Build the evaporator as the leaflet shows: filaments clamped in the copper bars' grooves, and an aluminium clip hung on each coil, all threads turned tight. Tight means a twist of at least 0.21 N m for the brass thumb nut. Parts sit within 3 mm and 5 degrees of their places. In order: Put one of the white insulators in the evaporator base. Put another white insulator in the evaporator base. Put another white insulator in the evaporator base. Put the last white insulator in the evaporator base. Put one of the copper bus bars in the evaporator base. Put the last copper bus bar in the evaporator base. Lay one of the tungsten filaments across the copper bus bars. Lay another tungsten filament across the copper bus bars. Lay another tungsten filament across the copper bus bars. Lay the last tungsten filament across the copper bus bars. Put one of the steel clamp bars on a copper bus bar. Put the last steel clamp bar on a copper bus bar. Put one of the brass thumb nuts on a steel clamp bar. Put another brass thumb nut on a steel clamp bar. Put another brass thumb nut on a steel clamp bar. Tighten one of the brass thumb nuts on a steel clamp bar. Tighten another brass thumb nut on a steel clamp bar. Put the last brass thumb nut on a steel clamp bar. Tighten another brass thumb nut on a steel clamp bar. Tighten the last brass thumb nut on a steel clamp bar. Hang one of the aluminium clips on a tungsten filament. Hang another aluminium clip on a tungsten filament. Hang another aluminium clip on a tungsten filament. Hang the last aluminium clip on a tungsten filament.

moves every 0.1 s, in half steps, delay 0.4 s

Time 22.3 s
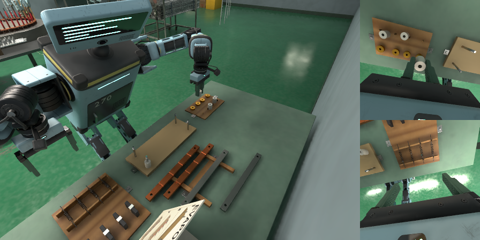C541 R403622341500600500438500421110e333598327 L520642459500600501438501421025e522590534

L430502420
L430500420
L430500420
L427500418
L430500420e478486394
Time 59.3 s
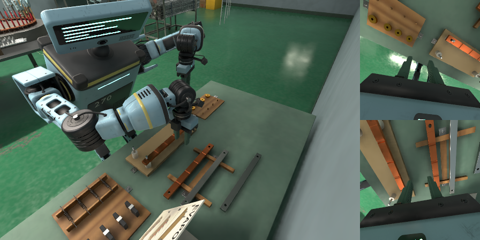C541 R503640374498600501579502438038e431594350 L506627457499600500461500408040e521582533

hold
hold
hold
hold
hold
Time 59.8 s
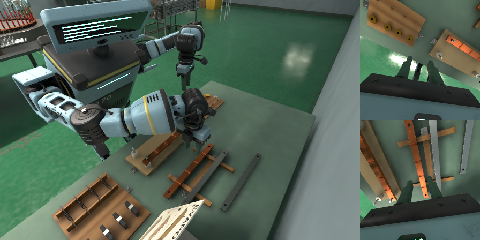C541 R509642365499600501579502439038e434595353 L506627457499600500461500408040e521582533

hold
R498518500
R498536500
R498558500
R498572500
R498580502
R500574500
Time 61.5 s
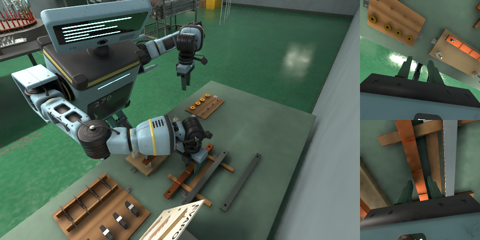C541 R508670366499600501579501439038e433610352 L506627457499600500461500408040e521582533

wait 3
R500484500
R500464500
R502438500
R500418502
R494406509
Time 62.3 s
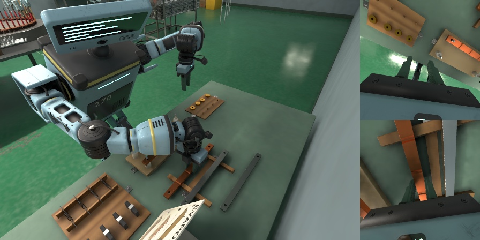C541 R508670366499600501578501438024e433609352 L506627457499600500461500408040e521582533

R483408519e492452489
R461436542e481466477
R443468564e472486469
R433490576e472502471
R431496578e482504479
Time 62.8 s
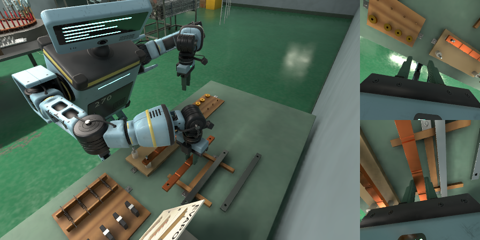C541 R508652367499600501578501438024e432600351 L506627457499600500461500408040e521582533

R431500578e485504485
R429500579e490504490
R431496578e498500498
R431500578e502504502
R438500573e507502507
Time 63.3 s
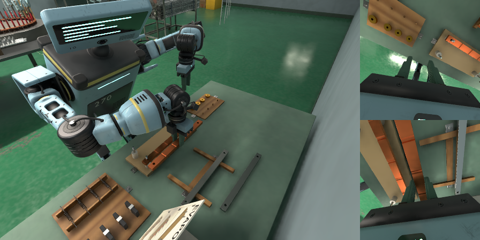C541 R492647385500600501578501438024e426599344 L506627457499600500461500408040e521582533

R443504566e507504507
R458514549e508506509
R475522529
R490516512
R499504504
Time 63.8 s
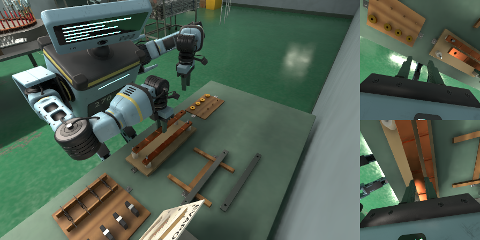C541 R474647404500600501578501438024e426600344 L506627457499600500461500408040e521582533

hold
hold
hold
hold
hold
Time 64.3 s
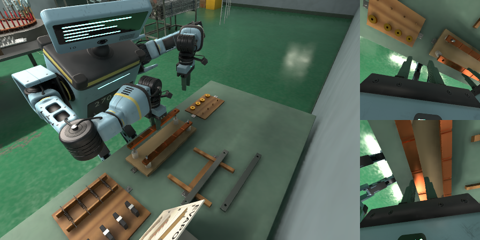C541 R470651410499600502578502438024e427602345 L506627457499600500461500408040e521582533

R500498500
R500502500
R498506500
R498506502
R500506502
R500506500
R500506500
R500506500
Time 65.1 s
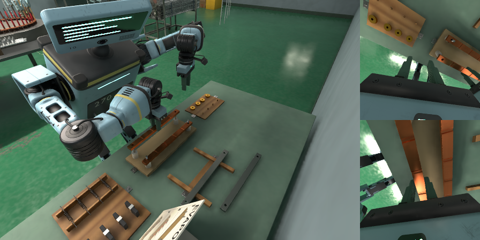C541 R470653410499600502578501438024e427603345 L506627457499600500461500408040e521582533

R500506500
R500506500
R498504500
hold
hold
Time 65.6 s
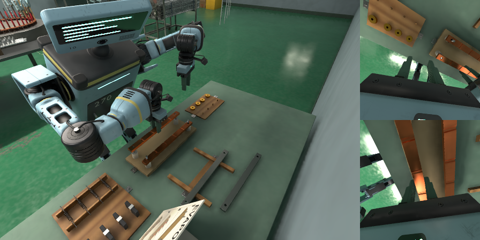C541 R470656410499600502578502438024e427605345 L506627457499600500461500408040e521582533

hold
R500494500
R500496500
R500502500
R500506500
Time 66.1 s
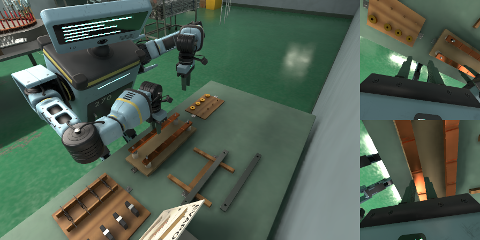C541 R469657410499600502578502438024e427606345 L506627457499600500461500408040e521582533

R500506500
R500506500
R500506500
R500504500
R500504500
R500502500
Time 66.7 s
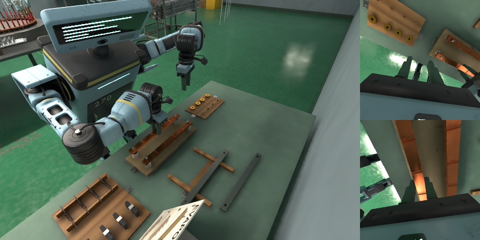C541 R470659410499600502578502438024e427607345 L506627457499600500461500408040e521582533

R498500500
hold
hold
R500496500500500500500
hold
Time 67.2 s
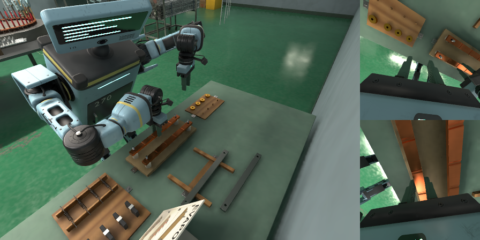C541 R470661410500600502578501438024e426608345 L506627457499600500461500408040e521582533

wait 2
R500500500500500500514 L510500512
R500498500 L525500526
R500482500 L543500545
R498462498498502502500 L556500559
R490440488498506500500 L561500564
R478438472500512500500 L559500562
R466458447500532500500 L548500550
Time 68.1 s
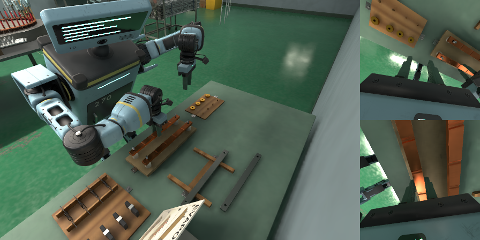C541 R469661410500600502578501438024e426608345 L510627461499600500461500408040e519585539

R456484431500554502496 L533500534
R448498420500564502500 L517500517
R443500413500564502500e410496442 L507500507
R440500410500562500500e400494446
R440500410500562500497e395498453
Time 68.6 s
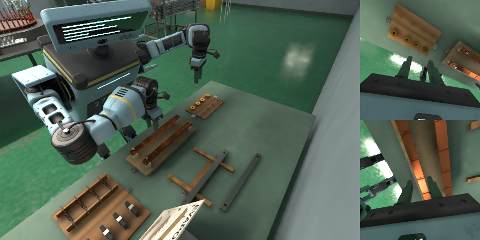C541 R464649402500600501566501425038e418602337 L524627476498600500461499408040e513591551

R440500412500564500500e395500463
R440500412498564502500e394500469
R440500412498562502500e392498478 Le498496500
R443500413500562502496
R449502422500564500500
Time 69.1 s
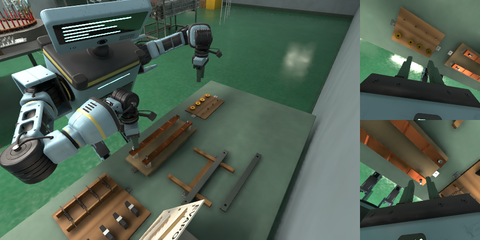C541 R449649378500600502513502401031e391602323 L526627478499600500460500408040e512592551

R455510435500562500500
R460522440498548500500
R465534446498530502500
R477544464500514502500
R488544482500504500500
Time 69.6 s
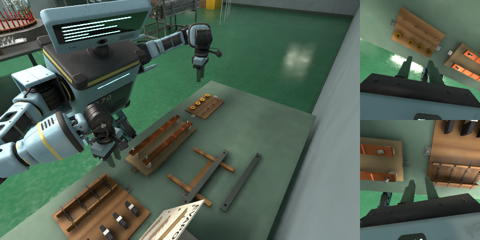C541 R434649356500600502455501411027e364602320 L526627478499600500460500408040e512591552

R497530494
R500510498
R500502500
hold
hold
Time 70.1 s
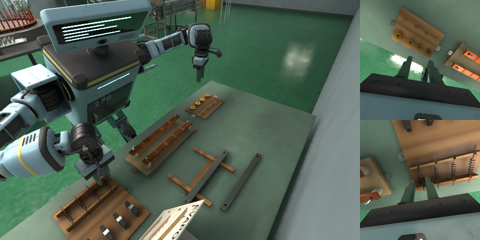C541 R427659346499600501438500422027e355606321 L526627478499600500460500408040e512591552

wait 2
R497510505
R493524507
R493532507
R495532505e496504501
R496528503
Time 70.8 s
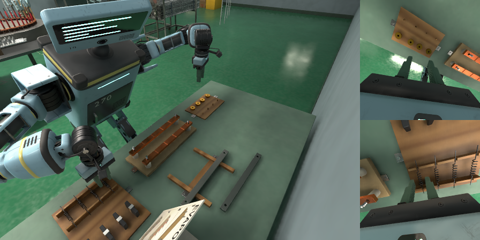C541 R427660346499600501438500422027e355606321 L526627478499600500460500408040e512591551

R498520500
L500500500
hold
R500500500500500500483
hold
